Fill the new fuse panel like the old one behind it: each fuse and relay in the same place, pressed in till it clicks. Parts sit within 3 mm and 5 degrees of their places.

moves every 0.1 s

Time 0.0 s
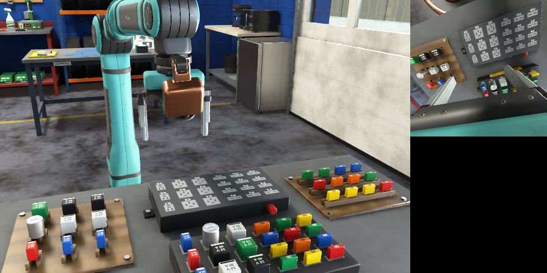C522 R490571425500600500597500523110

R499499501500500500460
R495500502500505500460
R488503502500512500460
R480506503500519500460
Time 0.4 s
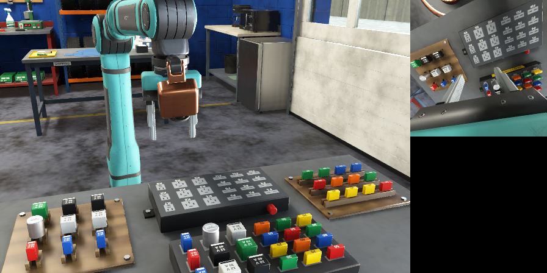C522 R488572425500600500599500515058

R474509503500522500468
R471511504500523500500
R469512504500523500500
R469513504500523500500
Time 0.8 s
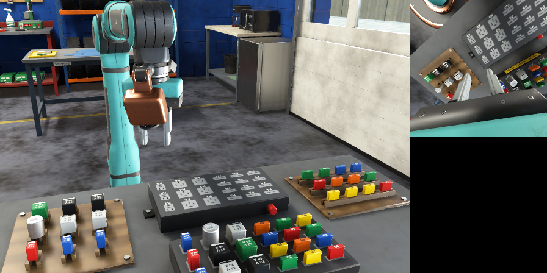C522 R479576426500600500599500489036

R469513504499523500500
R469514503500523500500
R469514504500524501500
R469515503500524501500
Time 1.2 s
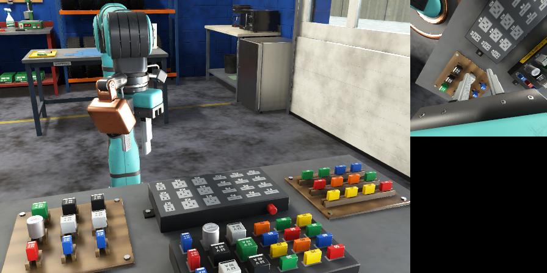C522 R470580427501600500594499466036

R470515504500523501500
R471516504500523500500
R472517504500523500500
R473519503499523500500
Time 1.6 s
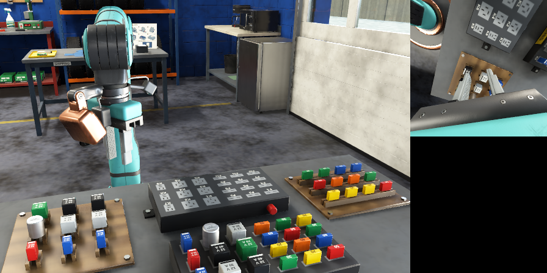C522 R459587428501600500579500439036

R473520503500523501500
R474521503500523501500
R475523503500524501500
R478524503500524500500
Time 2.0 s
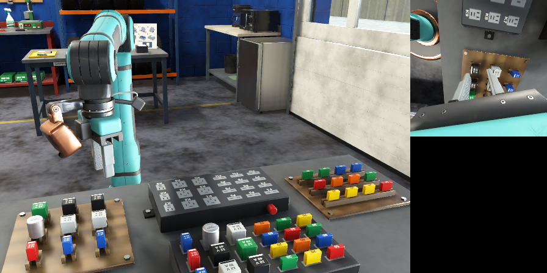C522 R450594429500600500560500420036

R481527503500523500500
R486527502500523500500
R491526502500523501500
R495519502500519501500
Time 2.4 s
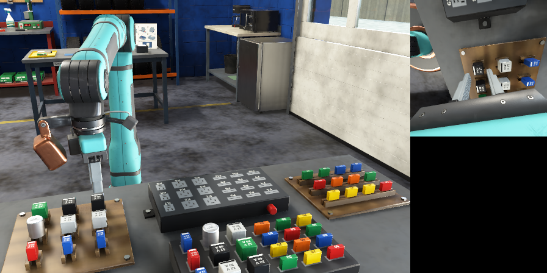C522 R446602430501600500539500408036

hold
R499503501
hold
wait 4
R500498502
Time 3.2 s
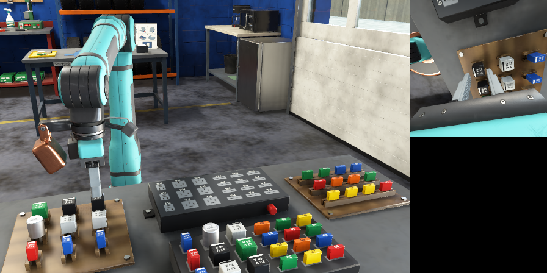C522 R445605430500600500530500405036

hold
hold
hold
R500501501
R500509501
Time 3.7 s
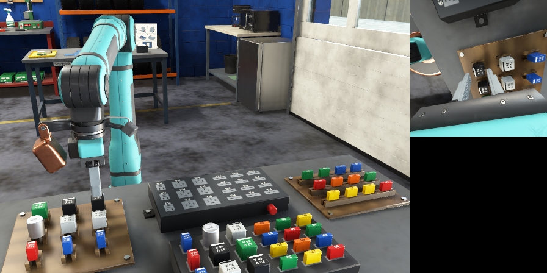C522 R445605430500600500530500405036

R500517501
R500521500499500500500
R500519500
R500513501
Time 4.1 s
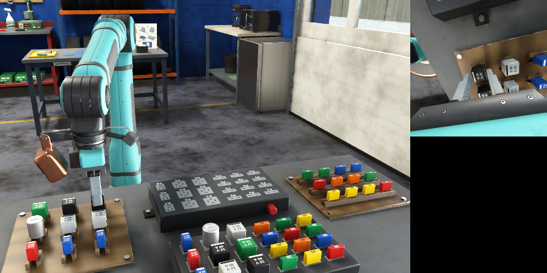C522 R445611430500600500530500405036

hold
R500501501
hold
hold
R500499501500500500464
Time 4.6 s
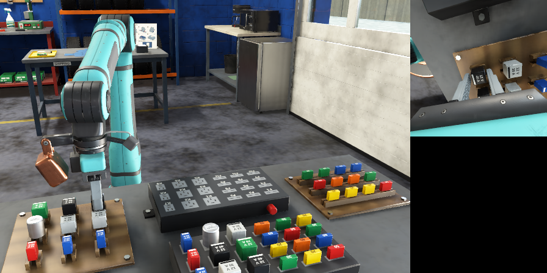C522 R445613430500600500530500405036

hold
hold
hold
R500491501
R500477501
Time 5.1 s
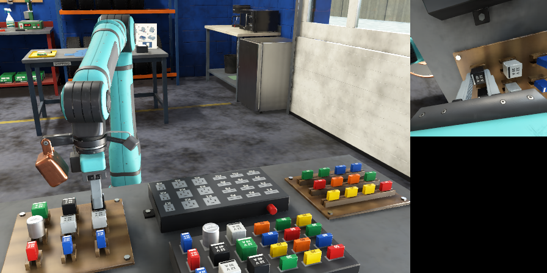C522 R445613430500600500530500405027

R509466501
R525462501
R543469500
R557480500
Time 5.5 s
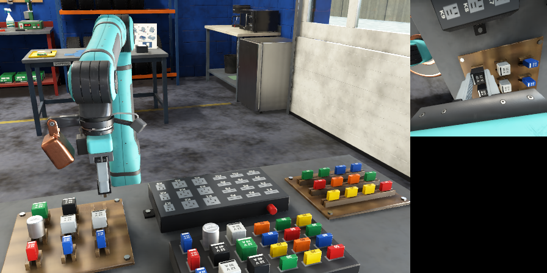C522 R452602430499600500530500405027

R564489500
R567494501
R568495501
R568496502
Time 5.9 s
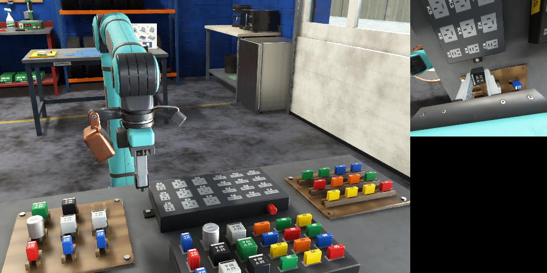C522 R473599429499600500530500405027

R568496501
R568496501
R566499501
R562505501
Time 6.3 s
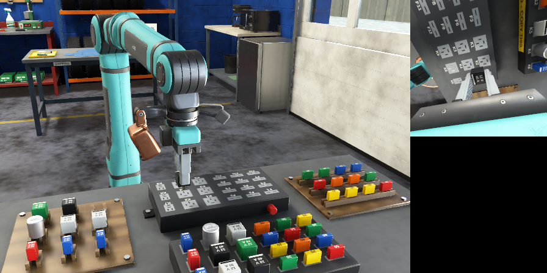C522 R496598429499600500530500405027

R549512501
R530518501
R514518501
R504512501
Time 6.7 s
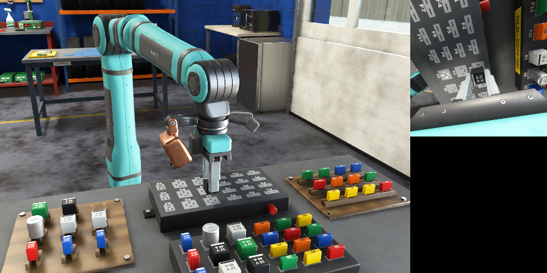C522 R509603429499600500530500405027

hold
hold
R499499500
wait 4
R498498501
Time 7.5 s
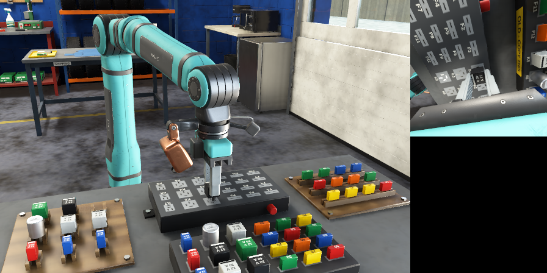C522 R509605429500600500530500405027

hold
hold
R499499500
hold
hold
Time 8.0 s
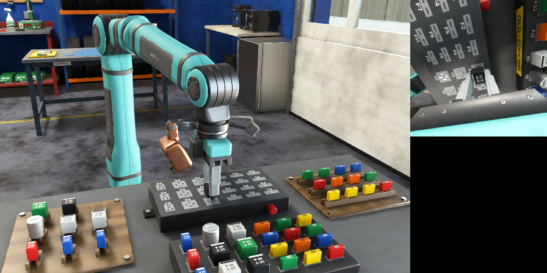C522 R509605429500600500530500405027

R500500501
R500501501
R500504501
R500506501
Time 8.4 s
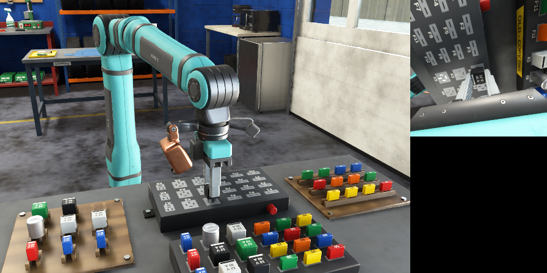C522 R509606429500600500530500405027

R499509501
R499512501
R499517500
R499520500
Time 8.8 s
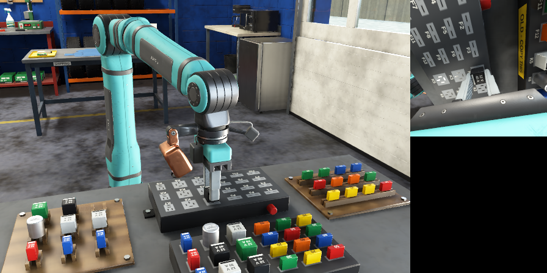C522 R509608429500600499530499405027

R499520500
R500517500
R499506500
R499498500
R499496500
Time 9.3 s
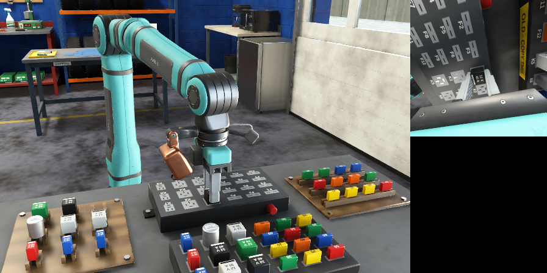C522 R509609429500600500530500405027

hold
hold
hold
R499497500500500500510
hold
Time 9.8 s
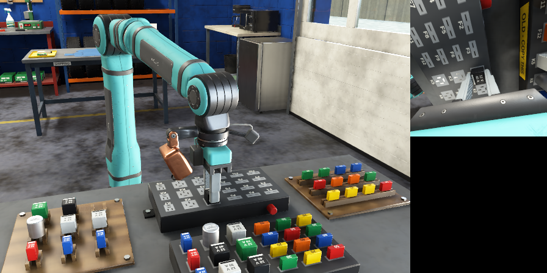C522 R509609429500600500530500405035

R499498501
R499497501
R496484501
R490471500
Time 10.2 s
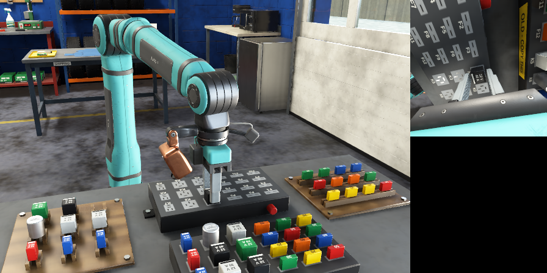C522 R509607429500600500530500405037

R471470498
R451478496
R436490495
R429497494
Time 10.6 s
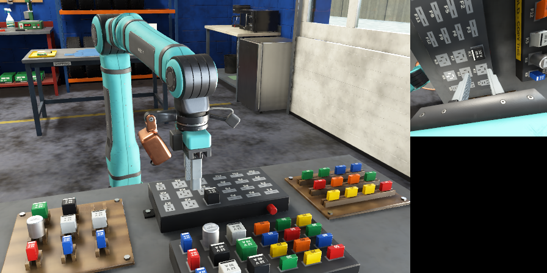C522 R496599428500600500530500405037

R428501494
R427502494
R427502494
R427502494
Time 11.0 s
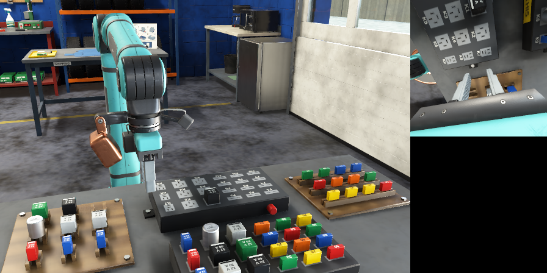C522 R472600426501600500530500405037

R427503494
R428503494
R428503494
R428503494
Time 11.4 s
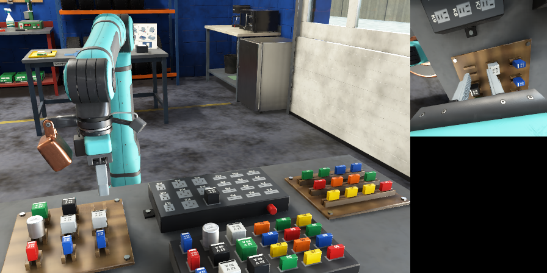C522 R451601424501600500530500405037

R427504494
R429506494
R437514495
R448522496
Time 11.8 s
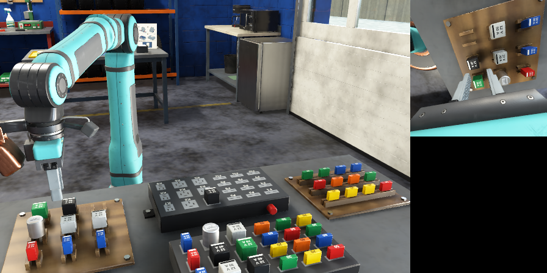C522 R428603421501600500530500405037

R467528498
R483528499
R495520501
hold
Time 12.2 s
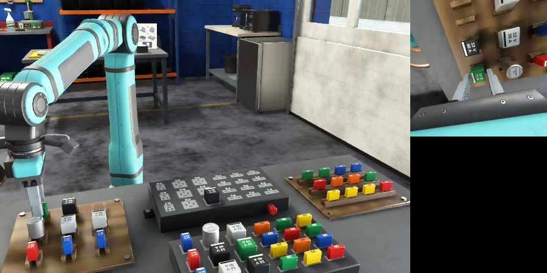C522 R417612421501600500530500405037

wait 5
R501499501
hold
hold
hold
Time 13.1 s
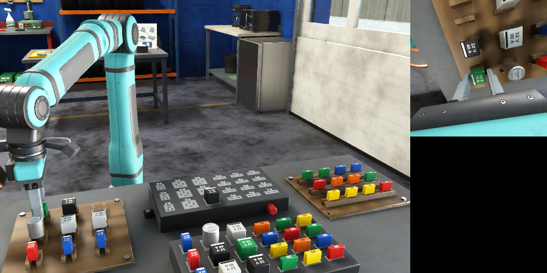C522 R417613421500600500530500405037

R500499501500500500463
hold
hold
hold
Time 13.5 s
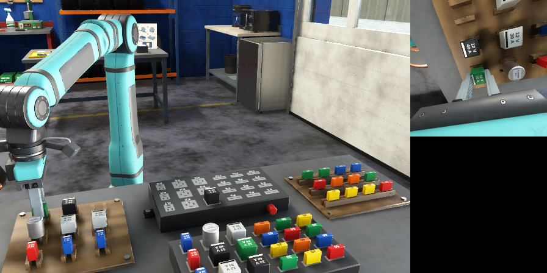C522 R417613421500600500530500405027

R501497501
R501483501
R504469502
R518461505
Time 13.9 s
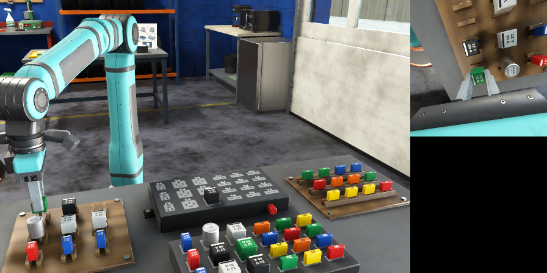C522 R417609421500600500530500405026

R537463510
R555473514
R565483516
R570490517
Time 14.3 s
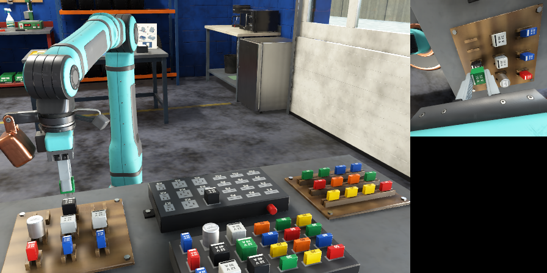C522 R435599425499600500530500405026

R572494517
R572495518
R572495518
R572495518
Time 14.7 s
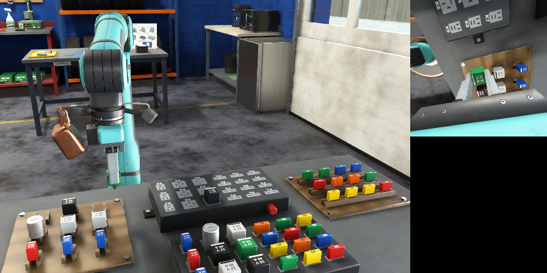C522 R459597430499600500530500405026

R572495518
R572495518
R572495518
R573496517
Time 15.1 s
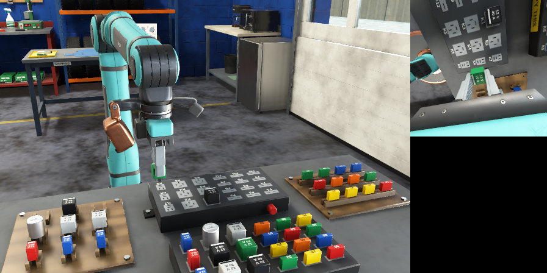C522 R482596435499600500530500405026

R571498517
R564507516
R553517513
R534525509
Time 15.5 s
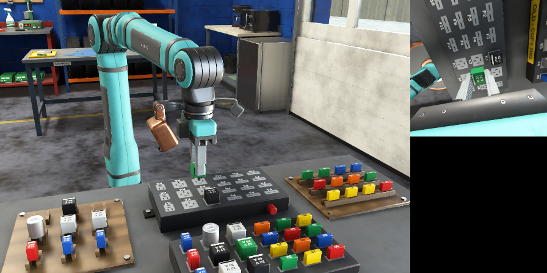C522 R501598440499600500530500405026

R517527505
R505520502
hold
hold
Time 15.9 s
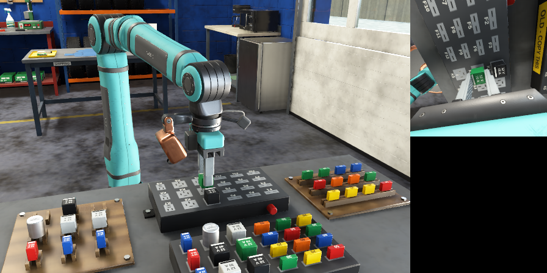C522 R506605440500600500530500405026

hold
hold
hold
R499499501
R498499501
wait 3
R500502501
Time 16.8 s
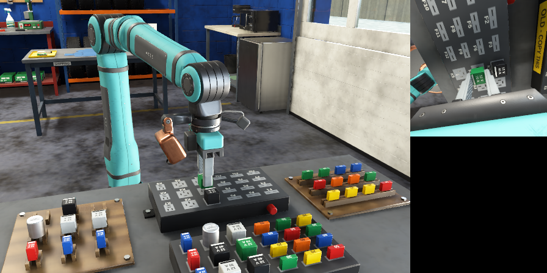C522 R505605440500600500530500405026

R500505501
R500510501
R499513501
R499517501
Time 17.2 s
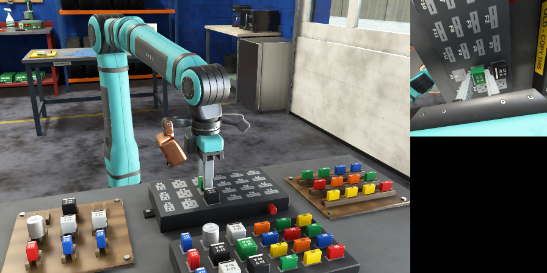C522 R505607441500600500530500405026

R499521500
R499521500
R500518500
R499506501
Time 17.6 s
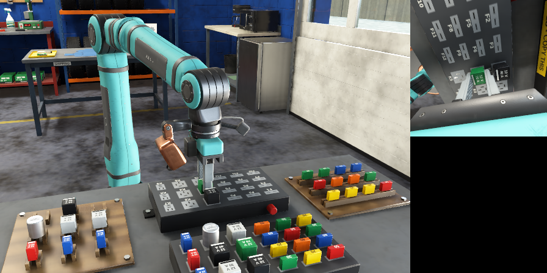C522 R505609441500600500530500405027

R499499501
R499497501
hold
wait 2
R499498501500500500510
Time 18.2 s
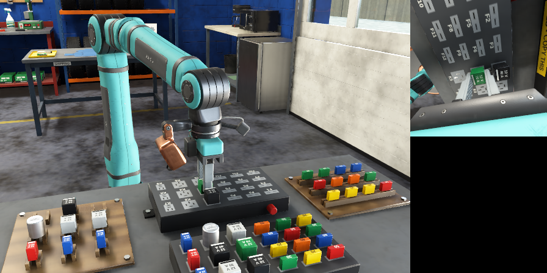C522 R505609441500600500530500405026

hold
hold
R499497500
R498485499
R493473497
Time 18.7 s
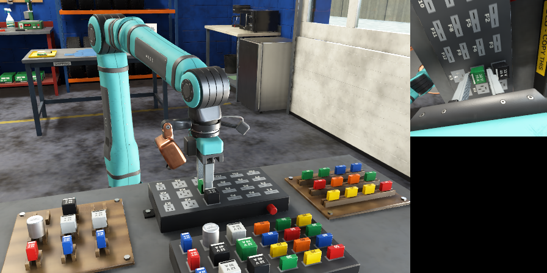C522 R505607440500600500530500405036

R478471490
R461478482
R448489475
R443497472
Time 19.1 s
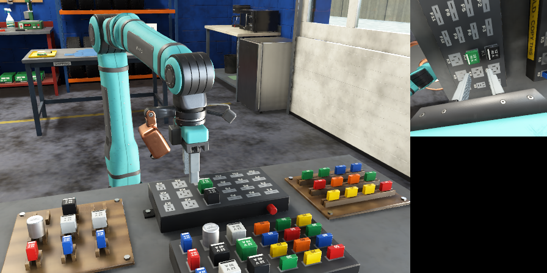C522 R495600435501600500530500405036

R441502471
R440503471
R440504471
R440504471
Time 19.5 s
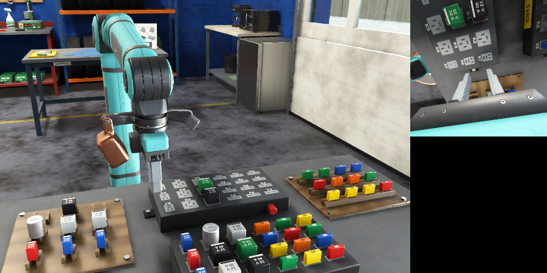C522 R476601426501600501530500405036

R440505471
R442507472
R450515476
R460524481
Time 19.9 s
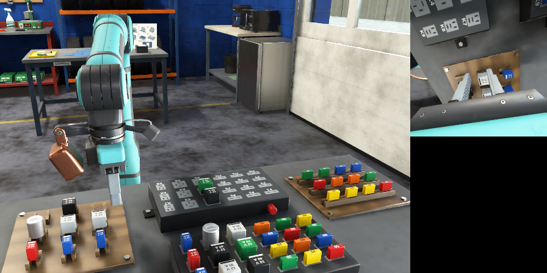C522 R457603416501600501530500405036

R475529488
R487528494
R496518499499500501500
hold
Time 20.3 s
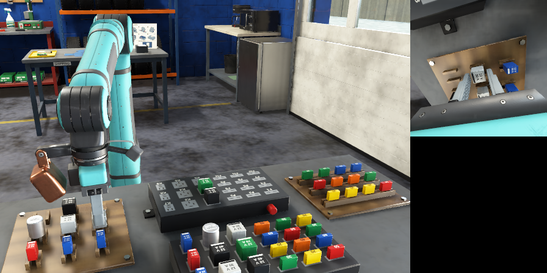C522 R450612413501600500530500405036

hold
hold
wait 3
R501499501
hold
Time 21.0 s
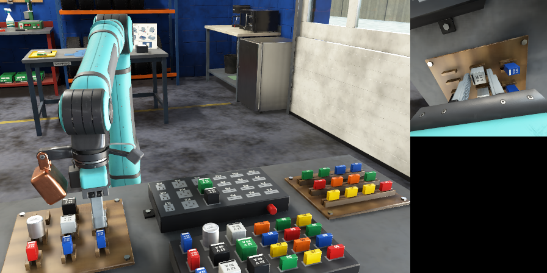C522 R451613413500600500530500405036

hold
hold
R500499501500500500463
hold
hold
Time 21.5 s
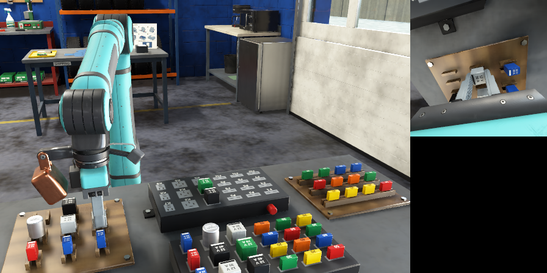C522 R451613413500600500530500405027

hold
R500496501
R500483501
R502469503
R514462512
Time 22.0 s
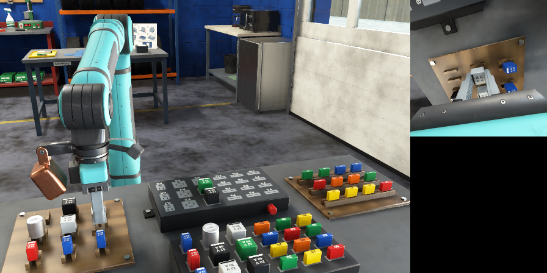C522 R451609413500600500530500405026

R529463524
R544473535
R552482541
R555489543
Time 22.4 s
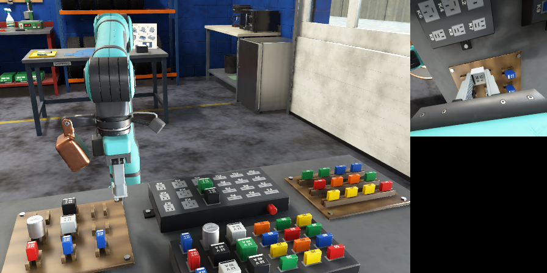C522 R461600420499600500530500405026

R556492544
R556493545
R556493545
R556493545
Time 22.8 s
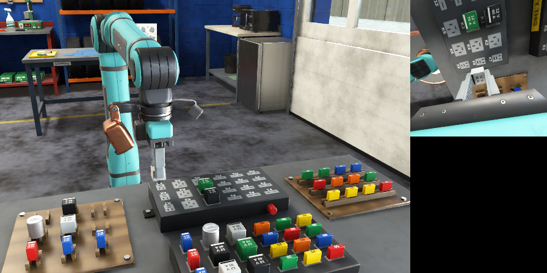C522 R482597436499600499530500405026

R555496544
R550506539
R541516532
R526524521
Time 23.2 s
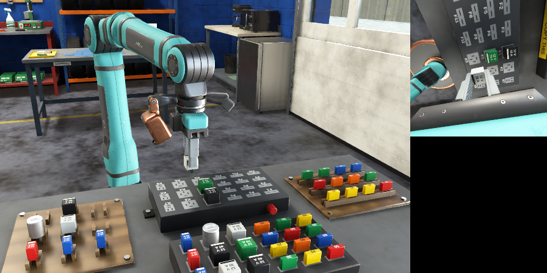C522 R497597448499600499530500405026

R513525511
R504519505
hold
R499503501
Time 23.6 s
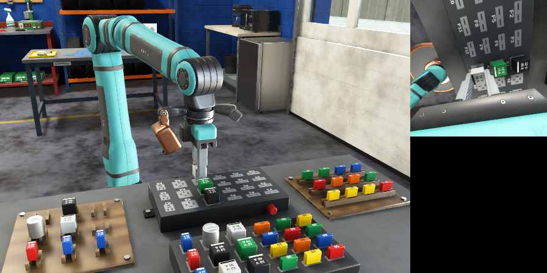C522 R502605452500600500530500405026

hold
hold
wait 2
R500502501
R500506501
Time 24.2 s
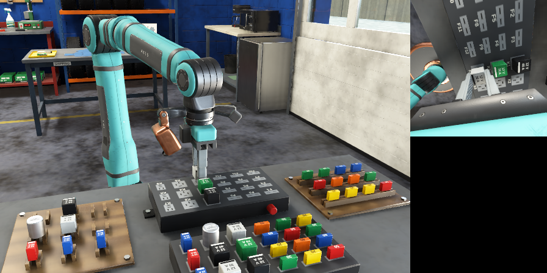C522 R502606452500600500530500405026

R500510501
R499513501
R500517501
R500521500
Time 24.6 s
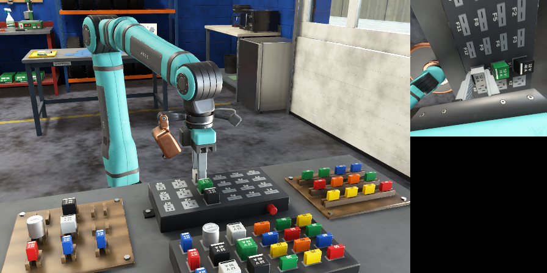C522 R502607452500600499530499405026

R500521500
R500519500
R500507501
R500499501
R500497501
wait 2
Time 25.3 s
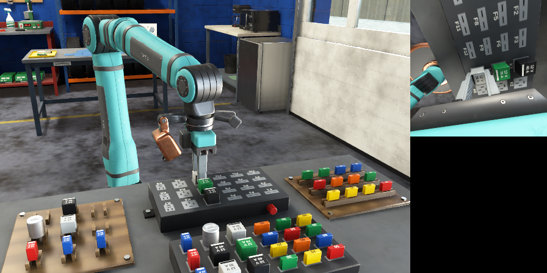C522 R502609452500600500530500405026

hold
R500498501500500500510
R500499500
hold
R499497500
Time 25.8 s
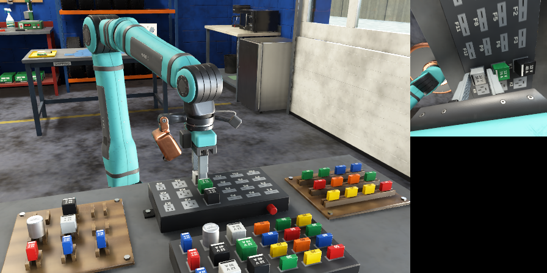C522 R502608452500600500530500405036

R497484500
R492471497
R477470486
R460478475
